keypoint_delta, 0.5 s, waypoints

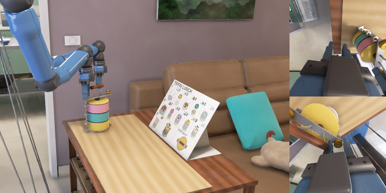R -286 526 1623, 0 100 0, -2 0 -100, 35. L -248 535 1840, -1 100 0, 22 0 -97, 32. Base. Camera 1539, 1 31 95, 100 -3 0

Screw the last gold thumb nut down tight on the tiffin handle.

R499500500462499480540500521 L500500500 B500500500
